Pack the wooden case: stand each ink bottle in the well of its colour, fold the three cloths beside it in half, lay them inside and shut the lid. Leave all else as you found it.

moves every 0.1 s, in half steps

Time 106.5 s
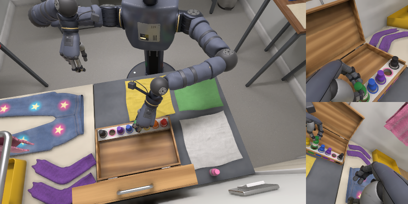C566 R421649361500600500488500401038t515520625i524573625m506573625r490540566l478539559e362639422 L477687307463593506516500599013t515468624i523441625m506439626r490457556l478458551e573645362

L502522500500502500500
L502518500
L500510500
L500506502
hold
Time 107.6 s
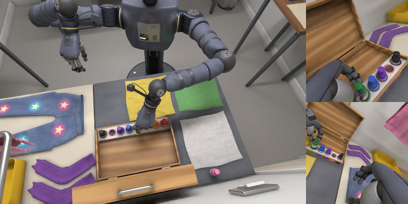C566 R421649361500600500488500401038t515520625i524573625m506573625r490540566l478539559e362639422 L477691306468595505516501599013t515468624i523441625m506439626r490457556l478458551e571647361

L500506500
L500512500
L500514500
L500514502
L500514502
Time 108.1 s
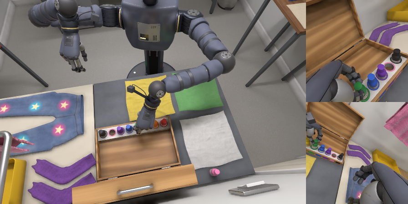C566 R421649361500600500488500401038t515520625i524573625m506573625r490540566l478539559e362639422 L477694306468595505517501599013t515468624i523441625m506439626r490457556l478458551e571648361

L500516500
L500514500
L500510500
L500506500
L500504500
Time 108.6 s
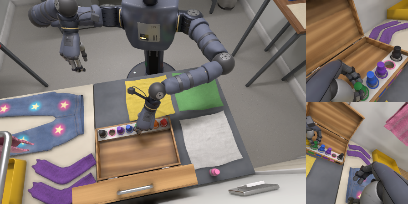C566 R421649361500600500488500401038t515520625i524573625m506573625r490540566l478539559e362639422 L477697306468595505516501599013t515468624i523441625m506439626r490457556l478458551e571650361

hold
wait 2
Lt500493498i500503499m500504498
Lt501500500i500501500m500501500
Lt500502500i500498500m500498500
Lt500502500i500497500m500497500
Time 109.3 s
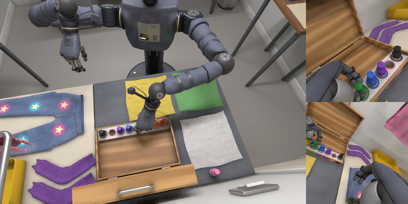C566 R421649361500600500488500401038t515520625i524573625m506573625r490540566l478539559e362639422 L477697306468595505516501599016t515470625i524440625m506439626r490457556l478458551e571650361

Lt500503500i500496500m500496500
Lt500507500i500492500m500492500r500501502l500501501
Lt500507500i500491500m500491500r500503503l500502504
Li500493500r500501505l500501503
Li500496500m500497500r500501503l501501505
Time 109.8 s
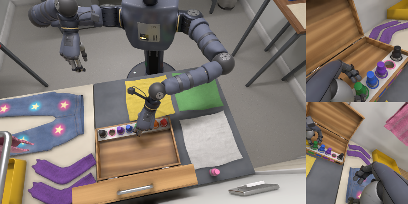C566 R421649361500600500488500401038t515520625i524573625m506573625r490540566l478539559e362639422 L477697306468595505516501599034t515478624i524430625m506428626r490459559l478460554e571650361

Lr500499505
Lr500501505l501501504
hold
Lr500500502l500500502
Lr500500501
Lr500500501
hold
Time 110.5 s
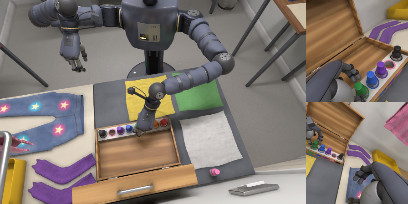C566 R421649361500600500488500401038t515520625i524573625m506573625r490540566l478539559e362639422 L477697306468595505516501599036t515479624i524428625m506428626r490460566l479461560e571650361

hold
L502494500
L502484500
L500472500e502480504
L500462500
L506456501500498500500
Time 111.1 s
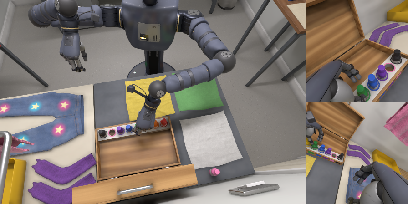C566 R421649361500600500488500401038t515520625i524573625m506573625r490540566l478539559e362639422 L477692306468594505517501599036t515479624i524428625m506428626r490460566l479461560e571647361

L514456498500494500500
L525460493500492502500
L537468490500488502500
L554478488500482502500
L564488488500480500500e538488519
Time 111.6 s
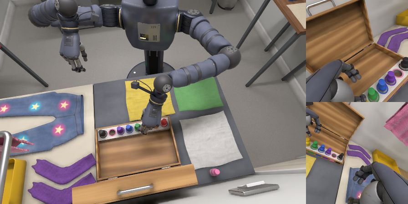C566 R421649361500600500488500401038t515520625i524573625m506573625r490540566l478539559e362639422 L485683304466594501506501600036t515479624i524428625m506428626r490460566l479461560e576643364

L568494484500478500500
L570496484500476502500
L570498484500476502500
L570498484500478500500
L570498484500478500500
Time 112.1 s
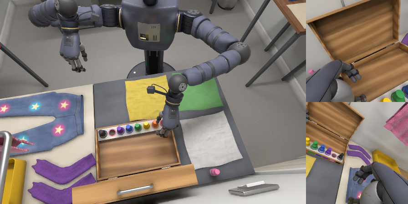C566 R421649361500600500488500401038t515520625i524573625m506573625r490540566l478539559e362639422 L502681300465594494487501599036t515479624i524428625m506428626r490460566l479461560e587643369

L571496482500476502500e532498520
L570496484500476502500e528494519
L570496484500478500500
L570498484500478500500
L571498482500476502500
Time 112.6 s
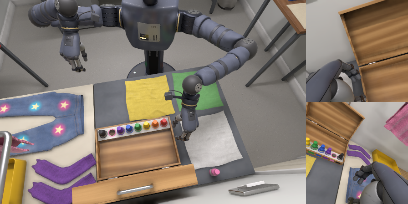C566 R421649361500600500488500401038t515520625i524573625m506573625r490540566l478539559e362639422 L522681295466593487466501594036t515479624i524428625m506428626r490460566l479461560e595643374

L568498484500476502500
L568498484500478500500e518496516
L567498480500476500500
L563498475500476500500
L556502468500476500500
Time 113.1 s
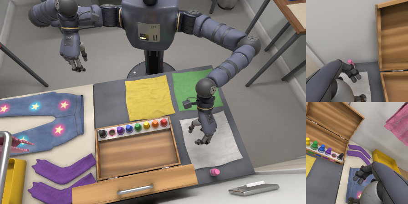C566 R421649361500600500488500401038t515520625i524573625m506573625r490540566l478539559e362639422 L542680289469593479444500583036t515479624i524428625m506428626r490460566l479461560e600644378

L551504464500474500500
L543506457500472500500
L538508450500472500500
L534508448500472500500
L535508446500472500500
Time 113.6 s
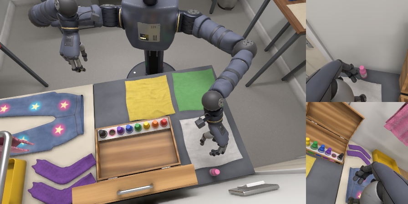C566 R421649361500600500488500401038t515520625i524573625m506573625r490540566l478539559e362639422 L554682277475593472425500566036t515479624i524428625m506428626r490460566l479461560e594645373

L534508448498472500500e457496473
L534510450498474500500
L532508451500476500500
L528514455500478498500
L519520462498484498500
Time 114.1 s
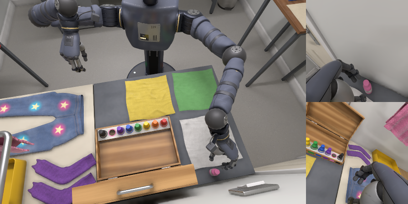C566 R421649361500600500488500401038t515520625i524573625m506573625r490540566l478539559e362639422 L563685263482593467412499547036t515479624i524428625m506428626r490460566l479461560e581646365

L512530469498490500500
L507534477
L504538482
L500536486
L499532490
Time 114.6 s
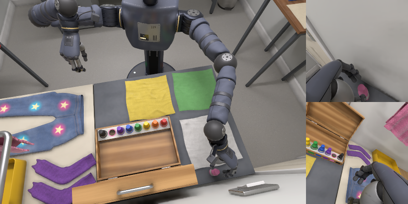C566 R421649361500600500488500401038t515520625i524573625m506573625r490540566l478539559e362639422 L565694256484593466410500543036t515479624i524428625m506428626r490460566l479461560e574652361

L499526494
L500520498
L502516500
L502510500
L500504500
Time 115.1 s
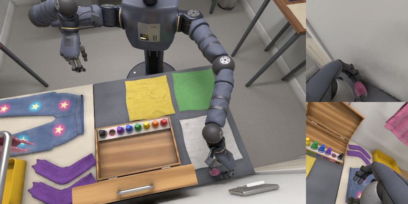C566 R421649361500600500488500401038t515520625i524573625m506573625r490540566l478539559e362639422 L565699255484593466410500543036t515479624i524428625m506428626r490460566l479461560e573655361

hold
hold
Lt500495500i500505500m500506500
hold
Lt500495500i500505500m500506500
Lt500495500i500505500m500506499
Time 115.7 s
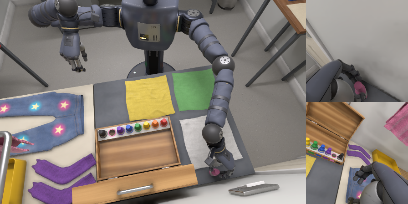C566 R421649361500600500488500401038t515520625i524573625m506573625r490540566l478539559e362639422 L565699255484593466410500543026t515474624i524433625m506433626r490460566l479461560e573655361

Lt500496500i500505500m500506500
Lt500496500i500505500m500506500
Lt500496500i500505500m500505500
Lt499500500i500505500m500500499
Li500505500
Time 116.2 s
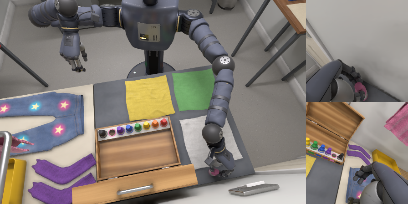C566 R421649361500600500488500401038t515520625i524573625m506573625r490540566l478539559e362639422 L565699255484593466410500543016t515471625i524440626m507439626r490460566l479461560e573655361

Lt500497499i500501500m500502499
Lt501490498i499502499m500505499r500500499l500500499
Lt501486496i499504498m499507498r500500497l501500497
hold
Lt501488497i499505498r500500497
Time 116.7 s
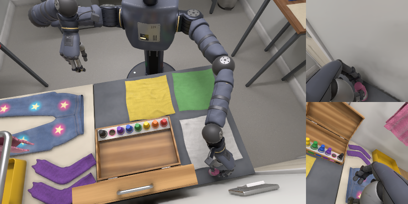C566 R421649361500600500488500401038t515520625i524573625m506573625r490540566l478539559e362639422 L565699255484593466410500543014t515469624i524441625m506439625r490460564l479461557e573655361

Lm500507497r500500497l501500498
Li499506498l500500498
Lr500500497l500500498
L500498500t501487496r500500497l500500498
L500494502l500499498
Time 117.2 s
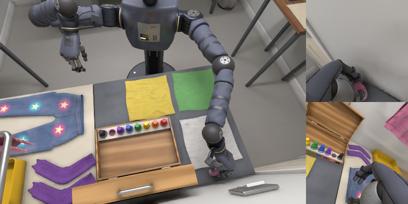C566 R421649361500600500488500401038t515520625i524573625m506573625r490540566l478539559e362639422 L565699255484593466410500543013t515469625i524441625m506440625r490460560l479461554e573655361

L500488502r500499497l500499498
L500480504m500507497l500499498
L497476506t501487496m500508497
L497474508t501486496r499499499l500499499
L497472512502502500500e509478507
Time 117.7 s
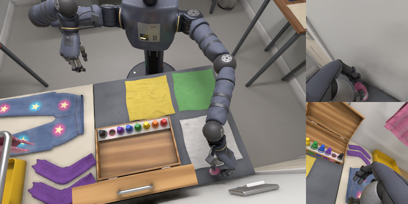C566 R421649361500600500488500401038t515520625i524573625m506573625r490540566l478539559e362639422 L565694257484593466410500543013t515469624i524441625m507440625r490459557l478459552e575652362

L492470515500506500500i498506498r499498499l500499499
L487470521500510500500i498507498
L483474528500512500500t502485496
L478476536500516500500
L471478541500520500500
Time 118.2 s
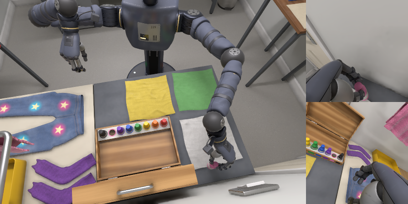C566 R421649361500600500488500401038t515520625i524573625m506573625r490540566l478539559e362639422 L561687263481593467414500552013t516469625i523441625m507440625r490457556l478458551e582647366

L468480545502524500500
L466480546502524500500
L464480548500524500500
L464480548500526500500e535488526
L464478548500526500500e529486524
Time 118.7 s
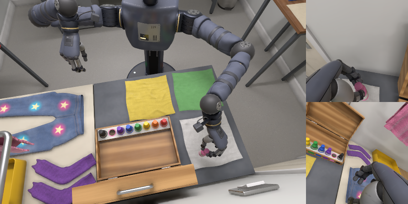C566 R421649361500600500488500401038t515520625i524573625m506573625r490540566l478539559e362639422 L551682276474593473428501569013t516469625i523441626m507440625r490457556l478458551e593644372

L462480546502524500500e524490521
L459482541502524502500e516494514
L454486533502522500500e505492507
L447490526500520500500
L440494517500518500500
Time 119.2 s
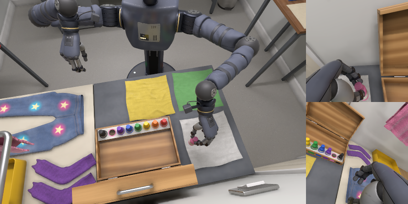C566 R421649361500600500488500401038t515520625i524573625m506573625r490540566l478539559e362639422 L539677287469593479444500583013t516469625i523441626m507440625r490457556l478458551e596642375

L438496513500516502500
L436498510500516500500t500485495m499509496
L435498508500516500500
L435498508500516500500
L435498508500516500500e470490484
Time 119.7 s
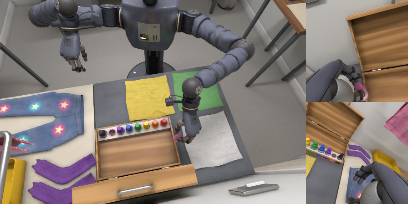C566 R421649361500600500488500401038t515520625i524573625m506573625r490540566l478539559e362639422 L521677290466593484458500591013t515469624i523441625m506440625r490457556l478458551e590642371

L435498508500516502500
L437496508500516502500
L437498508500516500500
L437498508500514500500
L435498508500514500500
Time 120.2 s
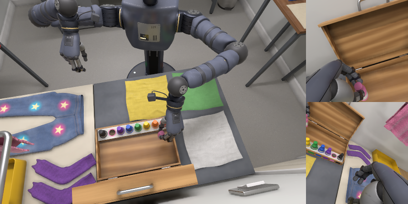C566 R421649361500600500488500401038t515520625i524573625m506573625r490540566l478539559e362639422 L504676292464593489471500596013t515469624i523441625m506440625r490457556l478458551e581641367

L434498510500516500500e461492485
L437498508500516500500e463492488
L437496508500516500500e461496487
L435498508500516502500e458500485
L435498508500514502500
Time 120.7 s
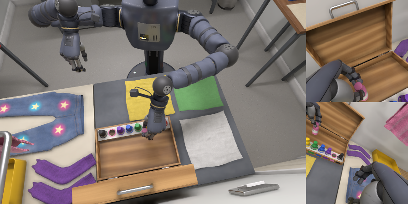C566 R421649361500600500488500401038t515520625i524573625m506573625r490540566l478539559e362639422 L486676295463593495486500599013t515469624i523441625m506440625r490457556l478458551e570640363

L436498510500514500500
L436498510498516500500
L435496508498516500500
L435498508500516500500
L435498508500516500500e450498494
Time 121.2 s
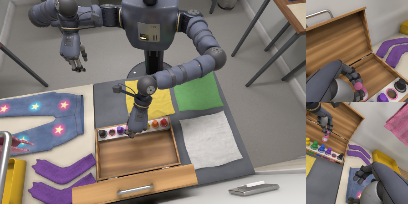C566 R421649361500600500488500401038t515520625i524573625m506573625r490540566l478539559e362639422 L470675297463593499499500600013t515469624i523441625m506440625r490457556l478458551e558641360

L437498508500514500500
L439496509500514502500
L441498509500514502500
L447502508500514500500
L455508507500512500500
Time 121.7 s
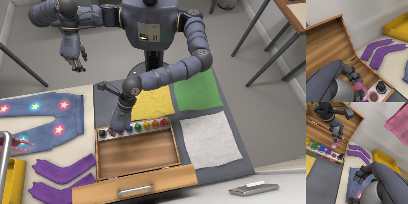C566 R421649361500600500488500401038t515520625i524573625m506573625r490540566l478539559e362639422 L451675300463593506514500599013t515469624i523441625m506440625r490457556l478458551e544642359

L463514506500508502500
L473522503500506502500
L484528502t501486496m500510496
L490532503498502500500e492508497
L496532502
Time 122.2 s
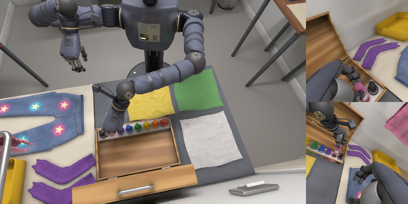C566 R421649361500600500488500401038t515520625i524573625m506573625r490540566l478539559e362639422 L445682301463593507519500598013t515469624i523441625m507440625r490457556l478458551e539646358

L500530500500500500500
L502530500
L502526500
L500520500
L500514500
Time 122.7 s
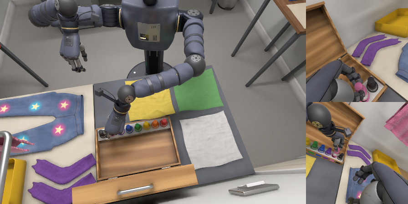C566 R421649361500600500488500401038t515520625i524573625m506573625r490540566l478539559e362639422 L445689301463593507519500598013t515469625i523441625m507440625r490457556l478458551e540649358

L500510502
hold
hold
hold
L500500498500500496500
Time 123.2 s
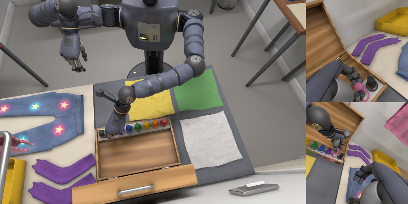C566 R421649361500600500488500401038t515520625i524573625m506573625r490540566l478539559e362639422 L445691301463593507519500598013t515469625i523441625m507440625r490457556l478458551e540650357

L500500496499500492500
L498500496
L500502498
L500508500
L502514500
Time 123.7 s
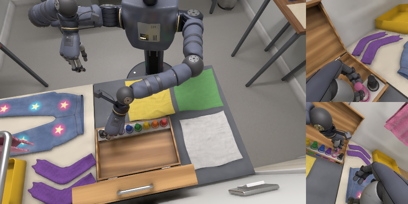C566 R421649361500600500488500401038t515520625i524573625m506573625r490540566l478539559e362639422 L444691300466594507519500598013t515469625i523441625m507440625r490457556l478458551e538650358

L500514502
L500514500
L500514500
L500514500
L500512500i499506498m499510495
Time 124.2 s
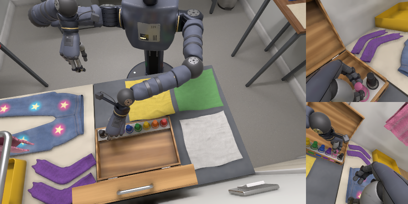C566 R421649361500600500488500401038t515520625i524573625m506573625r490540566l478539559e362639422 L444696300466594507519500598013t515469625i523441625m507440625r490457556l478458551e538652357

L502510500
L502508500
L500504500e498498500
L500502500e496494500
hold
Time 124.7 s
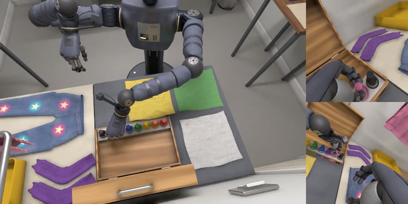C566 R421649361500600500488500401038t515520625i524573625m506573625r490540566l478539559e362639422 L445697300466594507519500598013t516469625i523441625m507441625r490457556l478458551e538652357

hold
Lt500489497i500504498m499507496
Lt500496499i500501499m500502499
Lt500501500i500499500m500499500
Lt500502500i499498500m500498500
Lt500503500i499497500m500497500
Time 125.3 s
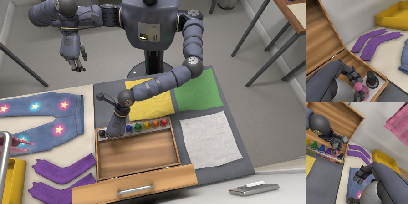C566 R421649361500600500488500401038t515520625i524573625m506573625r490540566l478539559e362639422 L445697300466594507519500598017t516471625i524440625m506439625r490457556l478458551e538652357

Lt500504500i500496500m500496500
Lt500509499i500489500m500490500r500502504l501502504
Lt500506499r500501504l500501503
Lt500503500i500493500r500502507l501502506
Ll500501503
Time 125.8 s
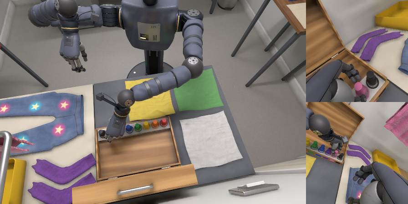C566 R421649361500600500488500401038t515520625i524573625m506573625r490540566l478539559e362639422 L445698300466594507519500598035t515479624i523429625m506429625r490459560l478460555e538652357

Lr500500504l500500503
Lr500500502l500500502
Lr500500502
hold
Lr500500502l501500501
Rt500497500i500503500m500503500 L500498500t500504500i500496500m500495500
R502502500 L500488500
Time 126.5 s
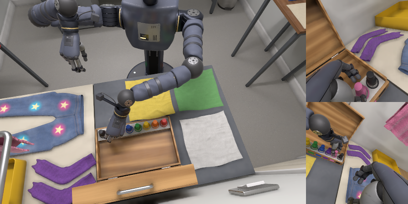C566 R421649361500600500488500401040t515519625i524575625m506575625r490540566l478539559e362639422 L444697300466594507519500598039t515480625i523426625m506426625r490459566l479461559e538652357

R502504500 L500476502
R502506500500498500500 L502460502
R504510500 L503448504
R504512500500498500500 L509448509500500498500
R504514500500498500500 L514460520498502496500
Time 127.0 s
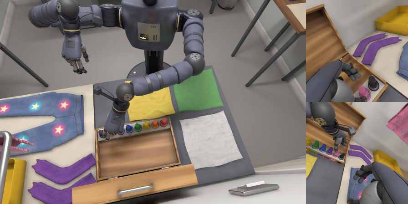C566 R422651361500600500490500401043t515518625i524576625m506576625r490540566l478539559e362640422 L446686302467594507520500598043t515482625i523424625m506423625r490459566l479461559e539647358

R506518501500496500500 L522472531499502494500e528468505
R508520501500496500500 L529484542499502494500
R508522501500496500500 L534494548499502492500
R510526501500496500500 L538500553499502490500
R510528501500496500500 L538502553497502490500
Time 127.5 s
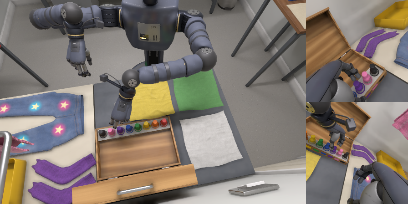C566 R424658361500600500493500400043t515518625i524576625m506576625r490540566l478539559e361642422 L455683314474597505521500598043t515482625i523424625m506423625r490459566l479461559e549641359

R510530499500496500500 L538504555497504492500
R510532499500494500500 L538504555499504490500
R510534499500494500500 L540504553499502490500e535480510
R510534501500494500500 L538502553499502490500e533476512
R512536501500494500500 L538502555499502490500
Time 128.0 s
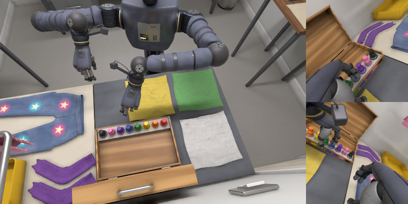C566 R426666361500600500498500400043t515518625i524576625m506576625r490540566l478539559e360646422 L465684327482598503523501597043t515482625i523424625m506423625r490459566l479461559e560636362

R514538502500494500500 L538502555499504490500
R514540500500494500500 L540504553499504490500
R514540500500494500500 L538502553499502490500
R512542499500494500500 L538502555499502490500e524480515
R512542501500492498500 L538504555497502490500
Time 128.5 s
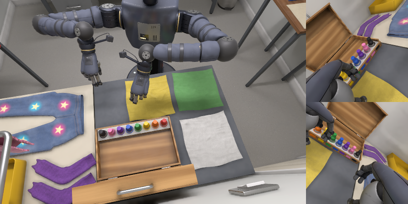C566 R430678361500600500505500400043t515518625i524576625m506576625r490540566l478539559e360650422 L477685343492600502526501597043t515482625i523424625m506423625r490459566l479461559e568632365

R514542502500492500500 L538504555497502490500
R514540500498494500500e498508502 L536502551499502492500
R512538499498494500500 L533504546499504492500
R510534499500494500500 L526510537
R510530499500494500500 L517516528501502494500
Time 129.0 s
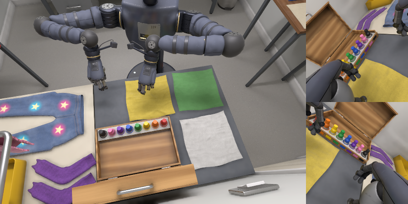C566 R433688361500600500511500401043t515518625i524576625m506576625r490540566l478539559e359653422 L485687355498600500528501596043t515482625i523424625m506423625r490459566l479461559e573629368

R508526501500496500500 L510522515500500496500
R506520501500498500500 L505526507
R504514500500498500500 L502522502
R504508500 L500514500
R502504500 L500506500
